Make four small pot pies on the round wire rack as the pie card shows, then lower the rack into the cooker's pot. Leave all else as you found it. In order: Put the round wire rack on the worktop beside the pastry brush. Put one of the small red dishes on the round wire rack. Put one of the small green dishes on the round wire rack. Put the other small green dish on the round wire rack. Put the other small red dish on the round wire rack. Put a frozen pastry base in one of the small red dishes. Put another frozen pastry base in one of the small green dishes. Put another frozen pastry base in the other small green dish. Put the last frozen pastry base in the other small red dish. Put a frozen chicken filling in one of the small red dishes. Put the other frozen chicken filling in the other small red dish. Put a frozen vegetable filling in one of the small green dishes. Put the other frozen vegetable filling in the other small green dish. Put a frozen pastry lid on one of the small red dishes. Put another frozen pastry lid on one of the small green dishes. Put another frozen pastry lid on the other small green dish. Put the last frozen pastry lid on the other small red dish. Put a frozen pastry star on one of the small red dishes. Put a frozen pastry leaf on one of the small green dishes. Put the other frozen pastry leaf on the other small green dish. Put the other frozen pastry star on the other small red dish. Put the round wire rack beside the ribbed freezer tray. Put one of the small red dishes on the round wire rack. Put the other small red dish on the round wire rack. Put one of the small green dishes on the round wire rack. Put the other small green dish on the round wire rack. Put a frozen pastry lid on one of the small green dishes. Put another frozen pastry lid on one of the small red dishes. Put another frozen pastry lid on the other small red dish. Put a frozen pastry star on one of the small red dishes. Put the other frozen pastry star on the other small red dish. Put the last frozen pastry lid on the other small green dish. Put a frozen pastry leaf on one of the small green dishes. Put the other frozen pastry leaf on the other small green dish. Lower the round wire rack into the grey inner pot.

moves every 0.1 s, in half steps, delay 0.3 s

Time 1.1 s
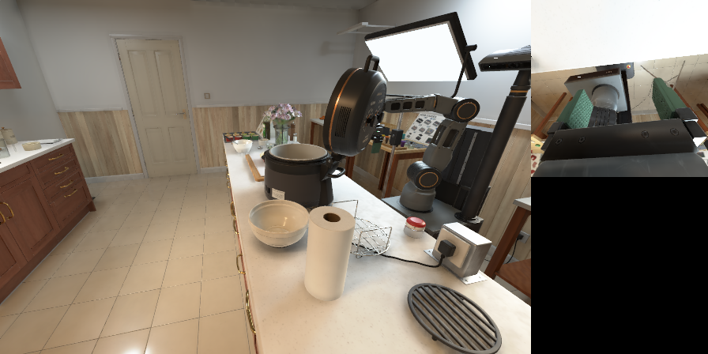C524 R626583515500600500471500596094e710534498

hold
E491497
E468491
E436482
E402472
E375464
E359459
E356459
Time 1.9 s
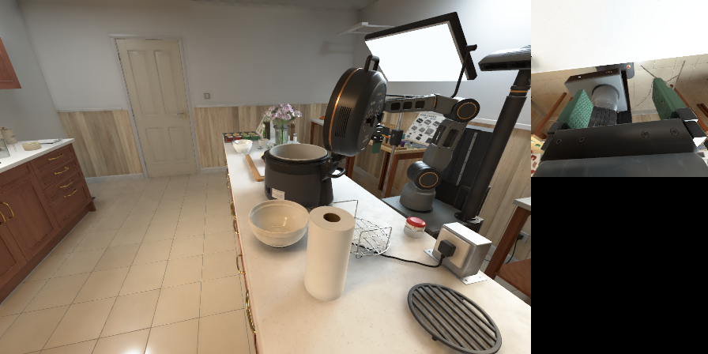C524 R626583515500600500471500596094e710534498

E367462
E391469
E425479
hold
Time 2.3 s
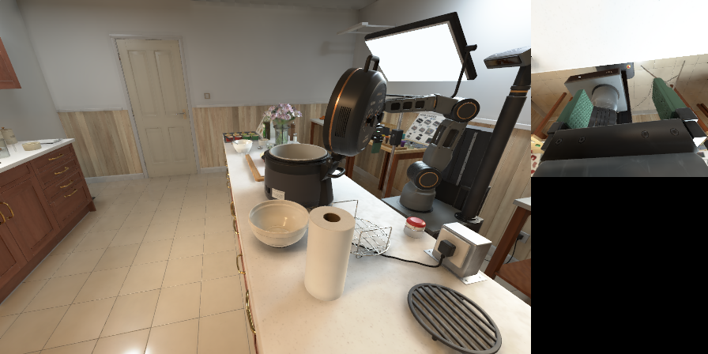C524 R626583515500600500471500596094e710534498

hold
hold
hold
hold
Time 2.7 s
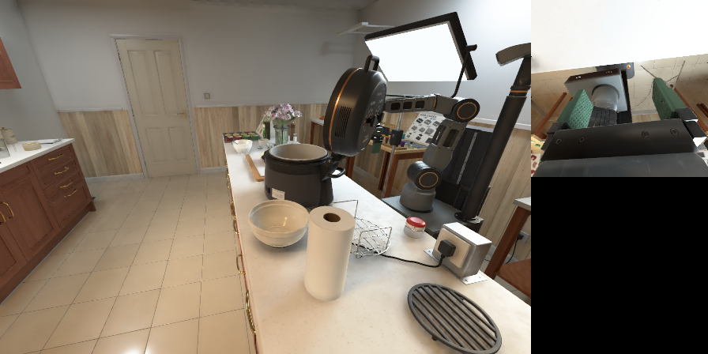C524 R626583515500600500471500596094e710534498

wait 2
E504500
E517502
E537505
E561509
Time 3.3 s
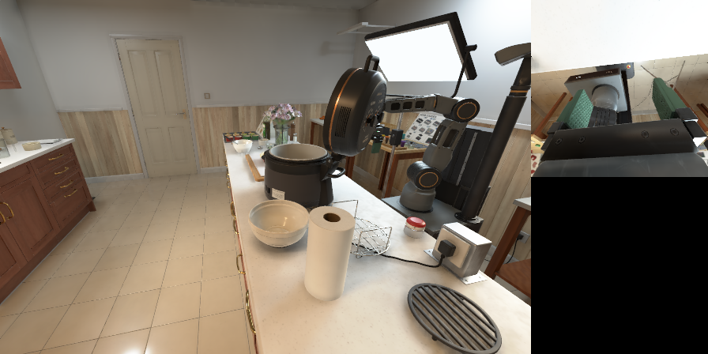C524 R626583515500600500471500596094e710534498

E585513
E609517
E630520
E648523
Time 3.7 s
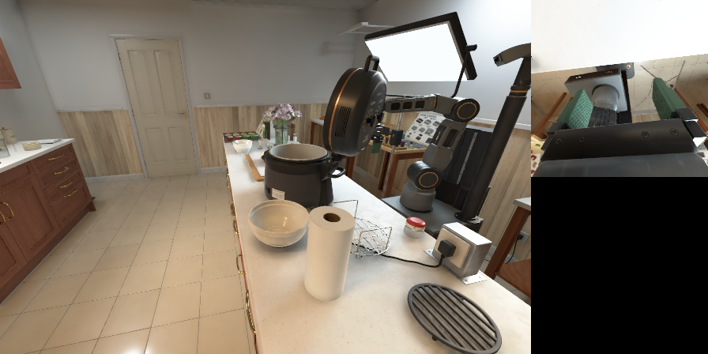C524 R626583515500600500471500596094e710534498

E662525
E674527
E681528
E685528
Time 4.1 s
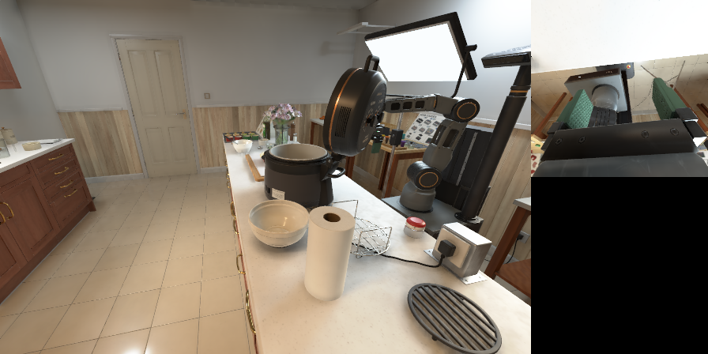C524 R626583515500600500471500596094e710534498

E685528
E681527
E672526
E660524
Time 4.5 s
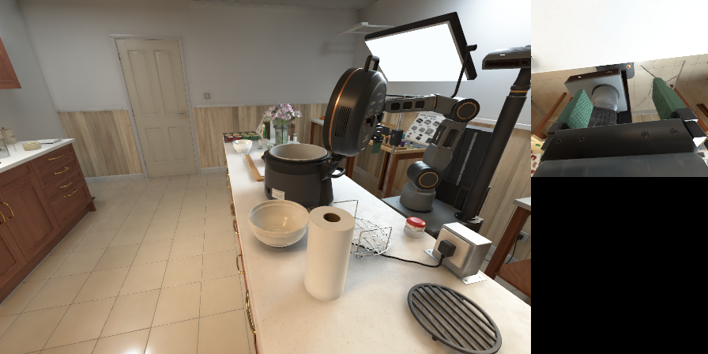C524 R626583515500600500471500596094e710534498

E644522
E626520
E605516
E582513
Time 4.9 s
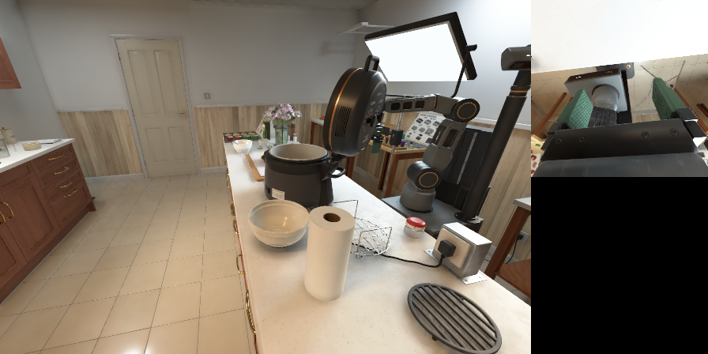C524 R626583515500600500471500596094e710534498

E556509
hold
hold
hold
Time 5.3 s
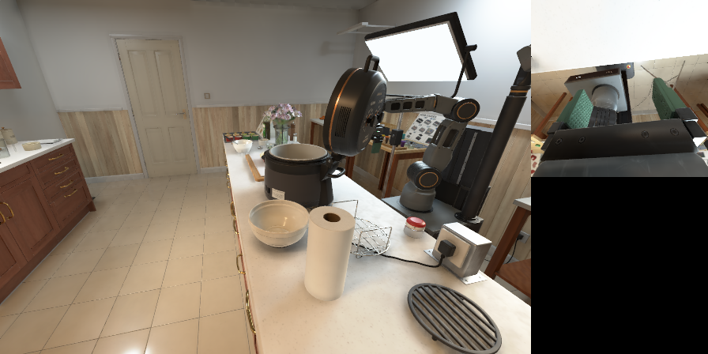C524 R626583515500600500471500596094e710534498

hold
hold
hold
hold
E498499
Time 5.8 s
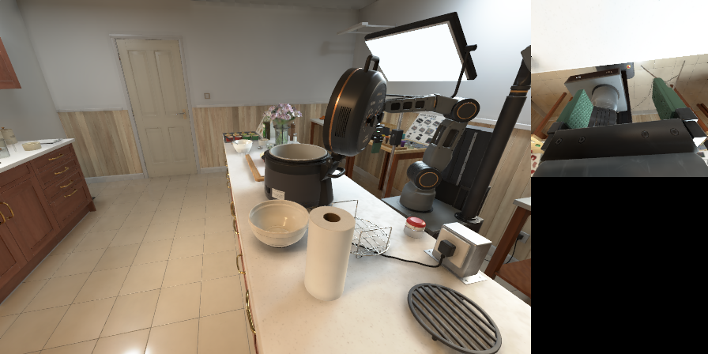C524 R626583515500600500471500596094e710534498

E484498
E460495
E429491
E399488
E373485
E352482
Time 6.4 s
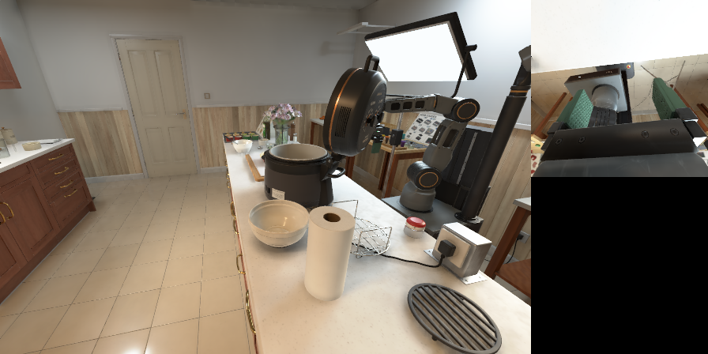C524 R626583515500600500471500596094e710534498

E338480
E331480
E332480
E341481
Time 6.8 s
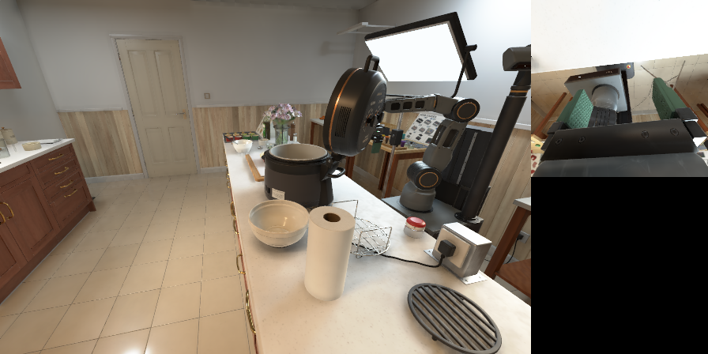C524 R626583515500600500471500596094e710534498

E357483
E380486
E408489
E441493
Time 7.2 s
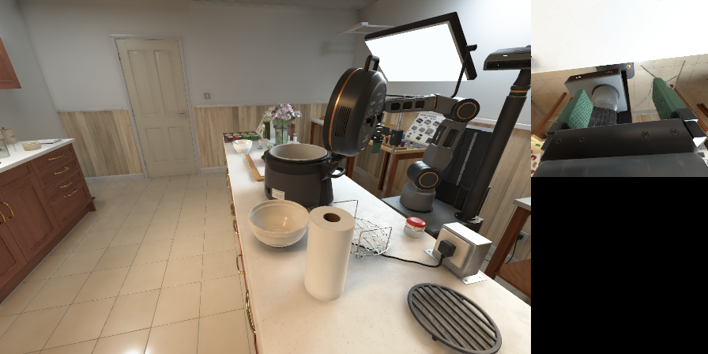C524 R626583515500600500471500596094e710534498

hold
hold
hold
hold
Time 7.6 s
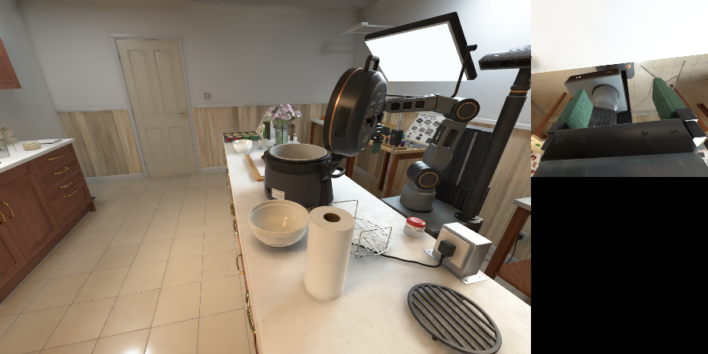C524 R626583515500600500471500596094e710534498

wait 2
R502502498
R519512486
R540522471
R557532450
R562538435500502500500
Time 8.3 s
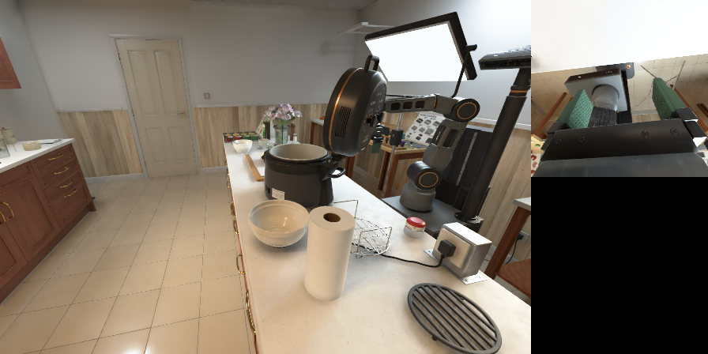C524 R627584515500600500472500596094e711534498

R559542422
R552542413
R542538404498502500500
R533534398498502500460
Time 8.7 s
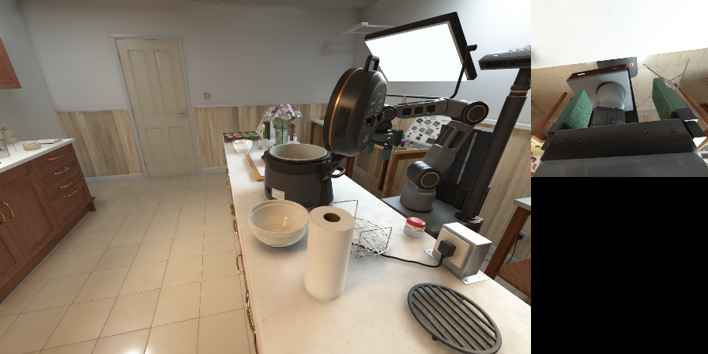C524 R639591503500600501472499596094e725539502

R526528393498502498460
R518524389498502498460
R508518387498502500460
R501514386498500500460
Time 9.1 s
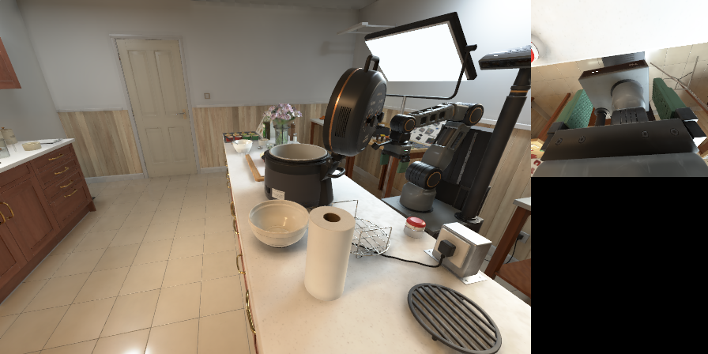C524 R647599483500600501473499596093e724540516

R488510387498500500500
R478510387498502500500
R465508389
R454506393
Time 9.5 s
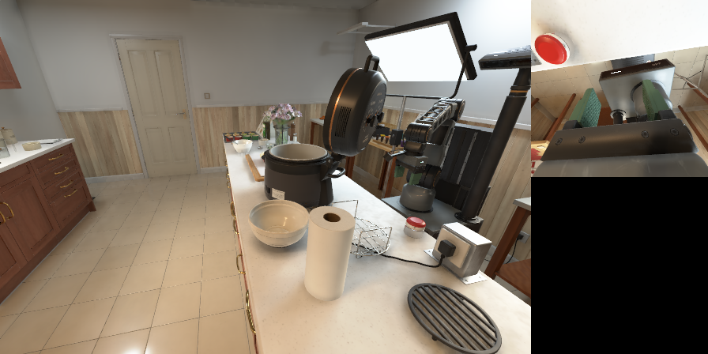C524 R648602460500600501474499597058e707534515

R443506399498502500500
R436508403
R428508410
R423508415498502502500
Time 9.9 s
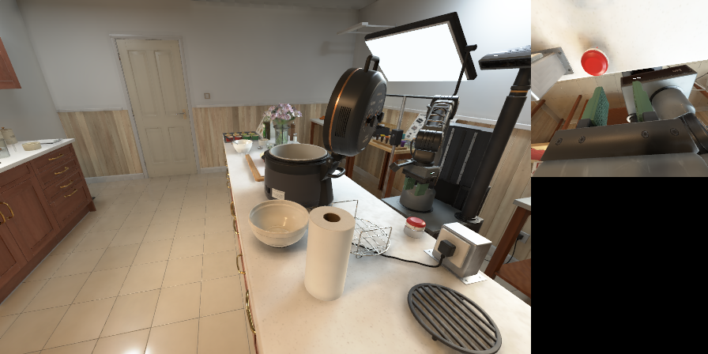C524 R641604437500600501475499597040e691532498

R416508420
R411510423
R410512431
R415514438498502500500
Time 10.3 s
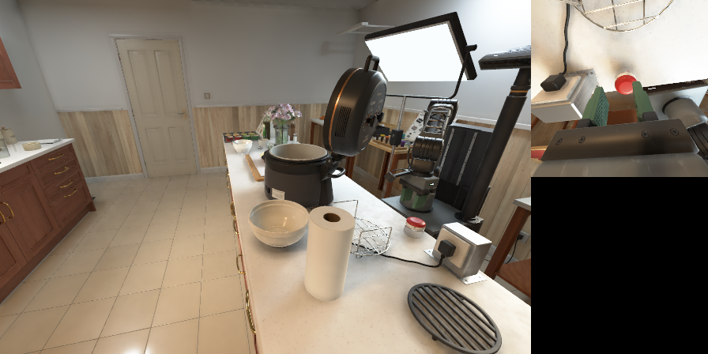C524 R626606419500600501476499597040e676537480

R424512450
R440512463
R465506481
hold
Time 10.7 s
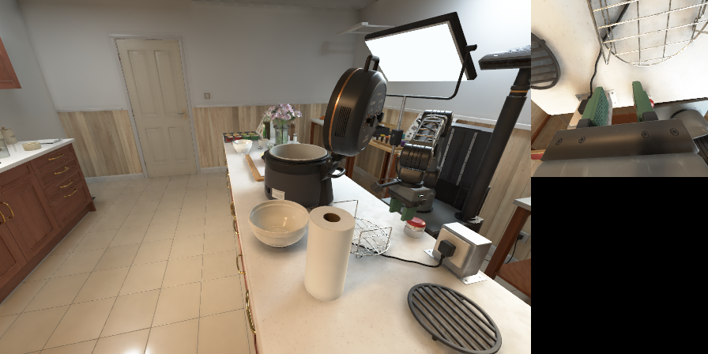C524 R608608405501600500477500597040e662548466

hold
hold
R496522501500500502480
R493544503
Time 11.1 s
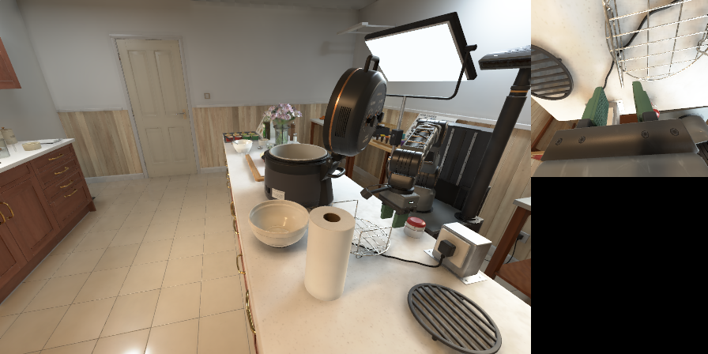C524 R602609401501600500477500597040e659551464

R491556504
R493556503
R498550502500498500500
R500540500
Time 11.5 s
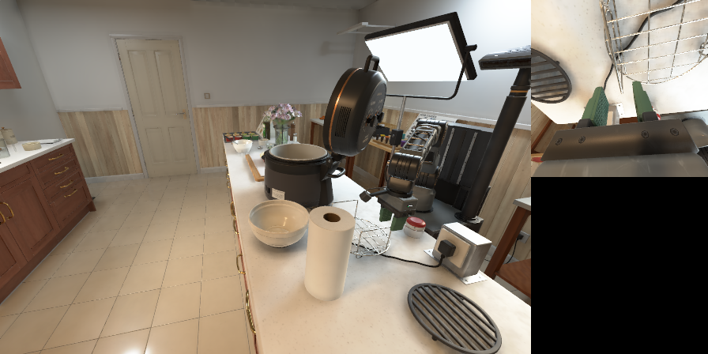C524 R601615402500600500477500597040e658552463

R500526500
R500516500
hold
hold
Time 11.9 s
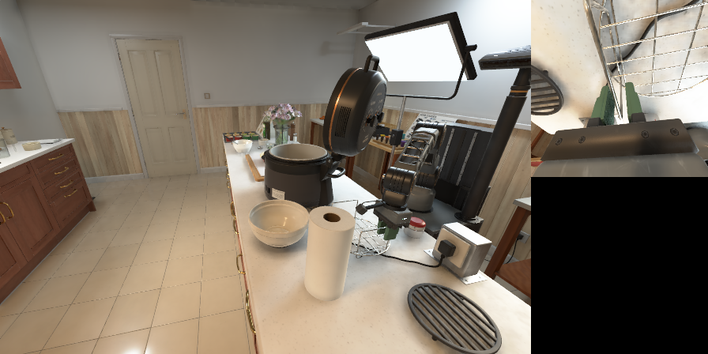C524 R601625402500600500476500597020e657553462

hold
R500500500500500500480
hold
hold
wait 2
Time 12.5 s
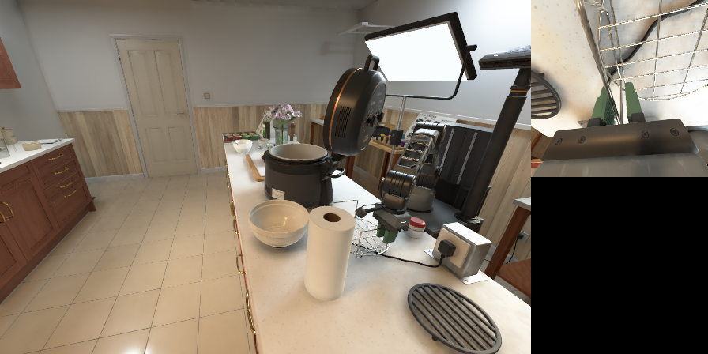C524 R601626402500600500476500597020e657554462

hold
hold
hold
R498492500
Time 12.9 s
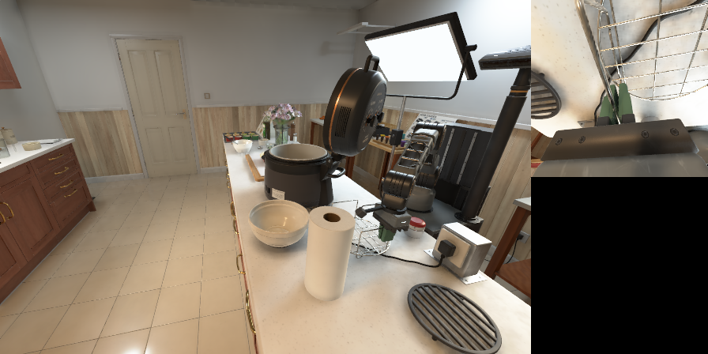C524 R601626402500600500477500597004e657554462

R500476500
R500456502
R502438502
R509424504
R523414509
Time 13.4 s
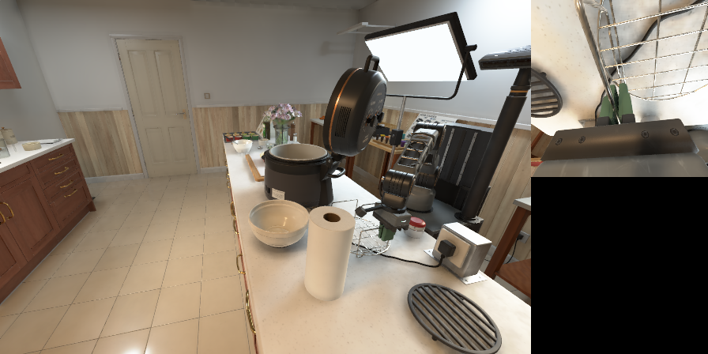C524 R601623402500600500477501597004e657553463

R540414516
R557424522
R574440527
R583454531
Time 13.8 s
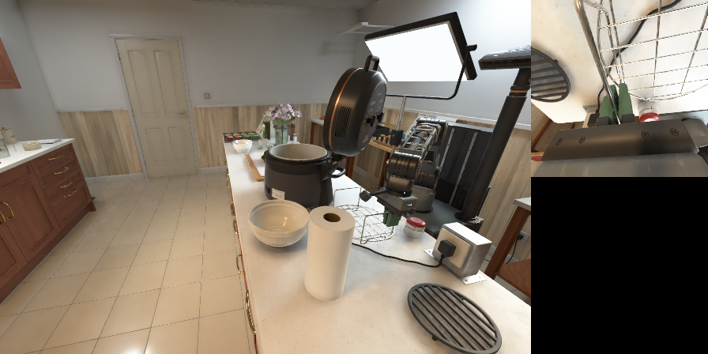C524 R604607403500600499477501597004e662548467

R583466531
R576476528
R565486523
R551492519
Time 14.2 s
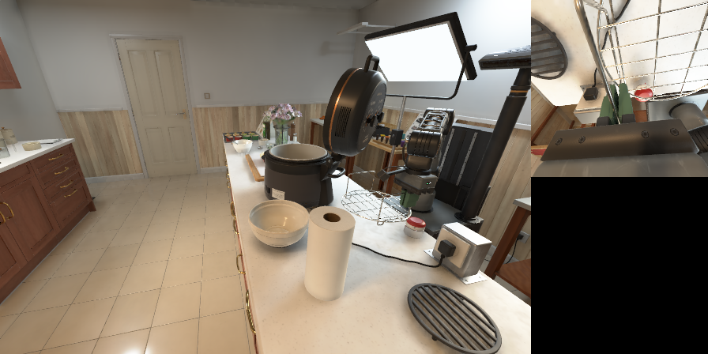C524 R619595409500600499477501597004e674539477

R534494513
hold
hold
hold
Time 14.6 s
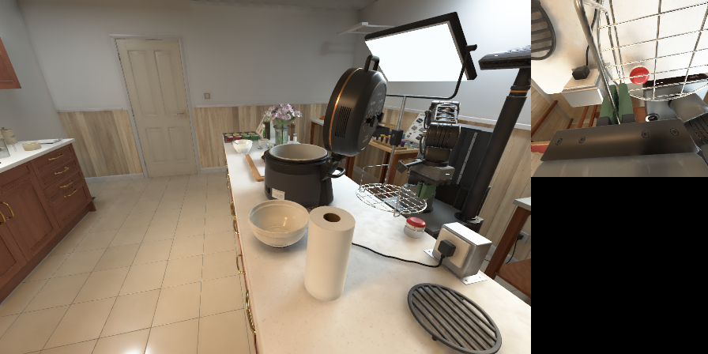C524 R632593413500600499477501597004e681535483

R500500500
B499500500
B490500500
B476500500
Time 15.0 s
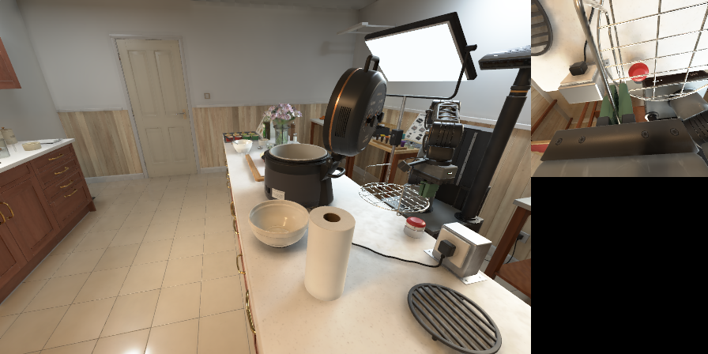C524 R633592414500600499477501597004e681535483

R505496503502500502500 B465500500
B464500501
B474500501
hold
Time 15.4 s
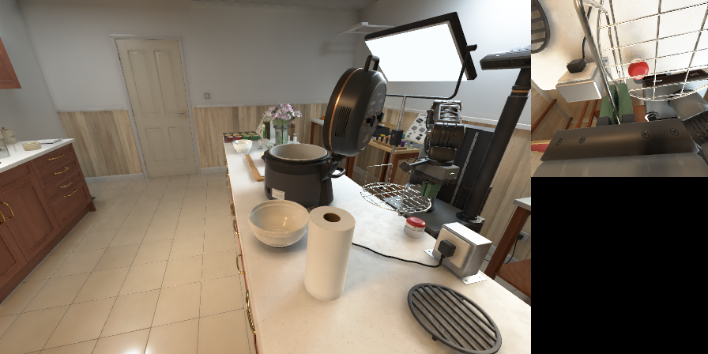C524 R639593415500600500477501597004e689535486

B497500505
B498500512
B496500521
R504496499 B495500528
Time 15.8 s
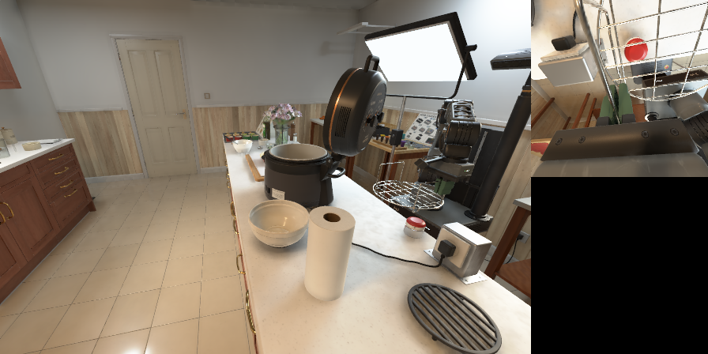C524 R648592418500600500476500597004e696535488

B494500535
B493500542
B492500549
B490499554
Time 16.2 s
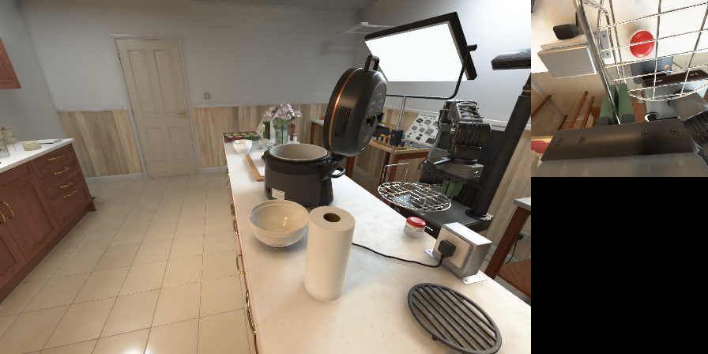C524 R656592413500600500470500595004e700535486

B489499560
R502498501 B488499565
B487499570
B486499574
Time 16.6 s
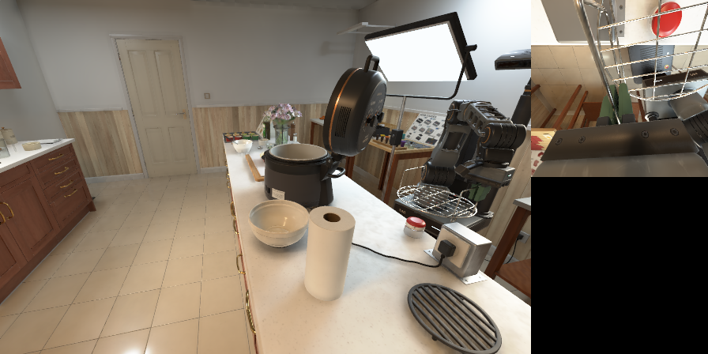C524 R674592406500600500456500590004e708535484

B486499577
B485499580
B485499583
R502498501 B484499585
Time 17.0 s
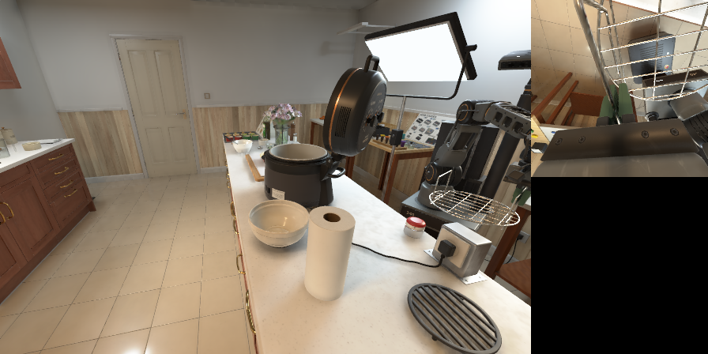C524 R702592400500600500439500579004e719535484

B484498587
B484498587
B484498587
B484498585
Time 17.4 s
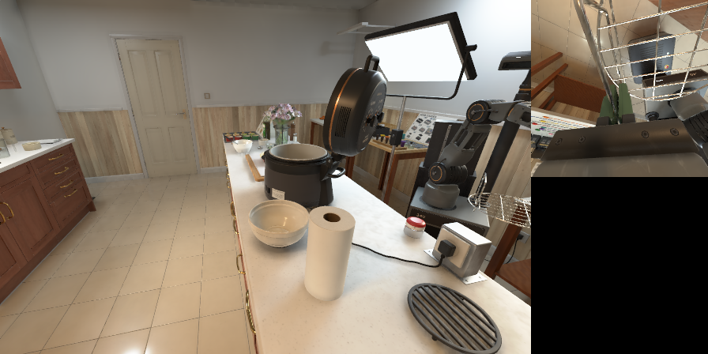C524 R736592401500600500421500562004e731535486

B485498583
B485498582
B485499578
B486499575
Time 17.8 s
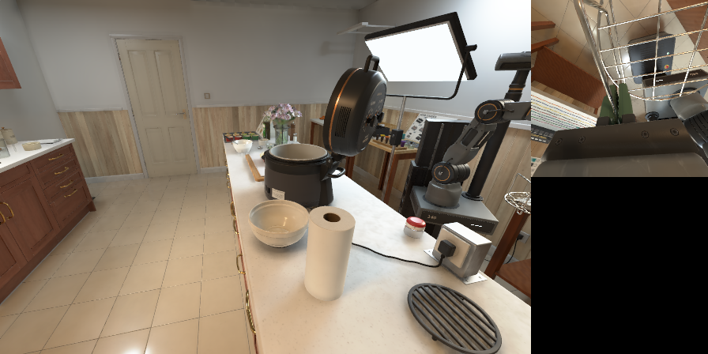C524 R769592411500600500408500540004e743535492

B487499572
R498500499 B488499569
B489499562
B489499557
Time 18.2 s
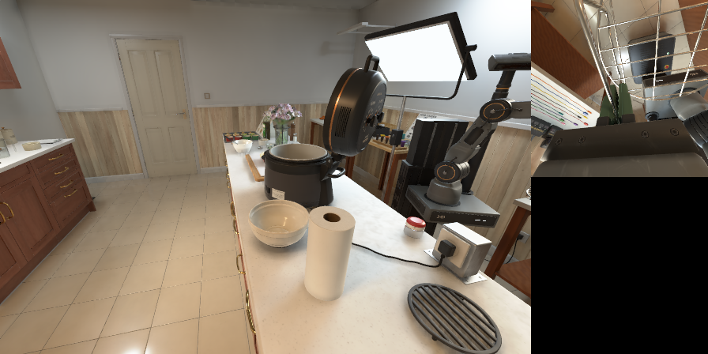C524 R796592427500600500402500518004e752535500

B490499551
B492499545
R498498498 B494499538
B495499532
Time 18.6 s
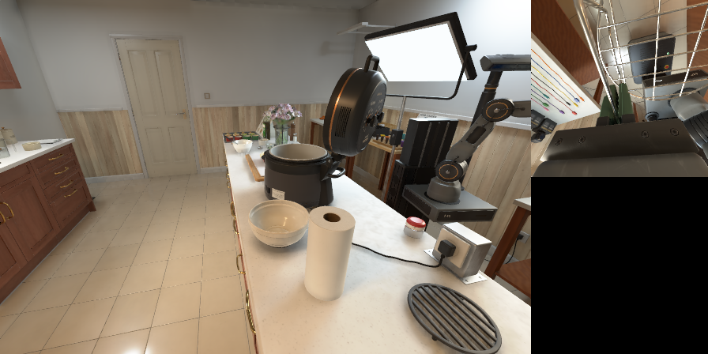C524 R814593443500600500400500500004e758535507

B495499525
R498498500 B497499517
B498499509
B501499503
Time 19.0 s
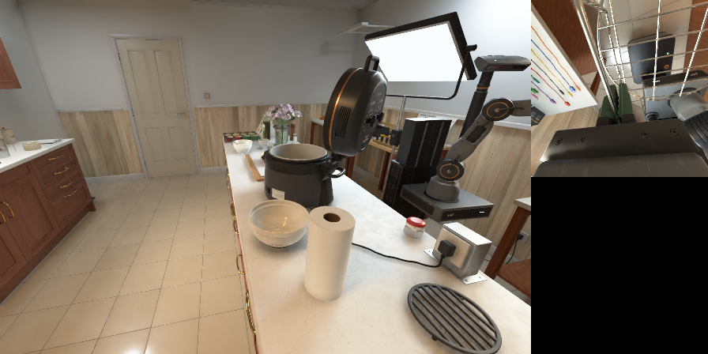C524 R824592454500600500401500489004e760535511

B507499501
B515499500
B523499502
B531500504
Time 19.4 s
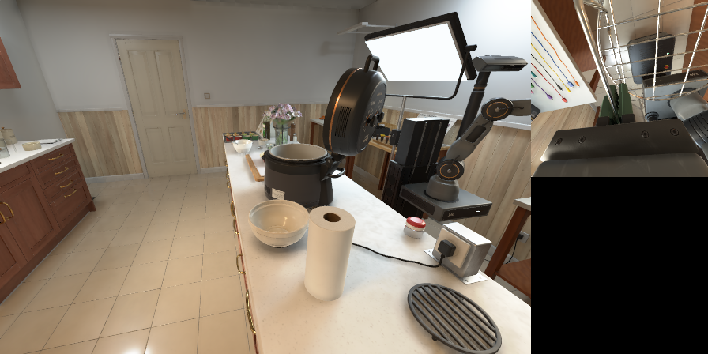C524 R825592456500600500401500487004e761535510

B539500507
B545500506
B552500505
B558500505
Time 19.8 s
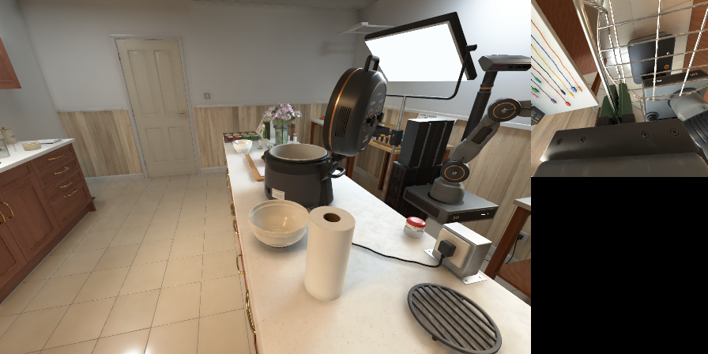C524 R826592445500600500401500488004e763535498

B563501504
B566501504
B569501503
B572501502
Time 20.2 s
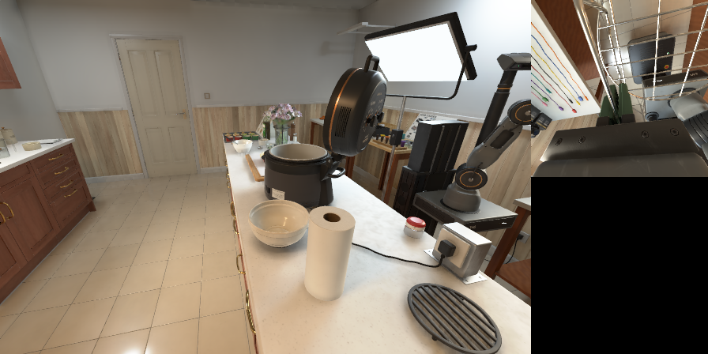C524 R830592422500600500401500487004e767535474

B573501501
B573501500
B573501500
B571501499
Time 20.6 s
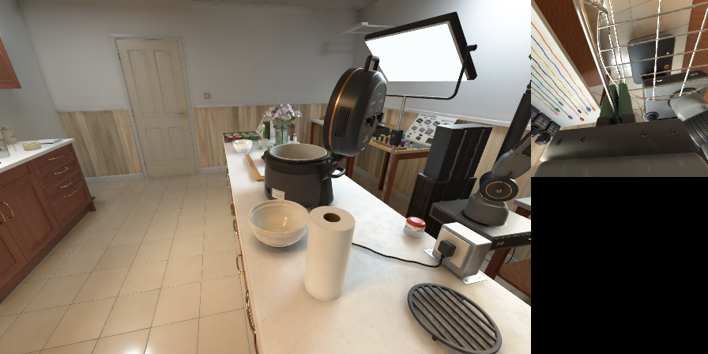C524 R836592393500600500401500487004e772535445

B567501498
B564501498
R498498500 B559501498
B554500497
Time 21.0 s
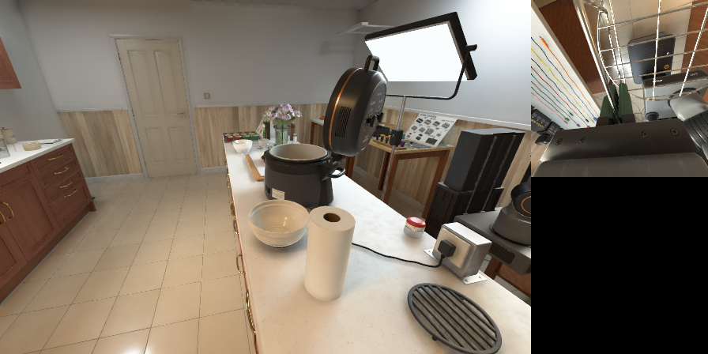C524 R841593364500600500401500487004e777535416

B548500497
B541500498
B533500500
B525500500
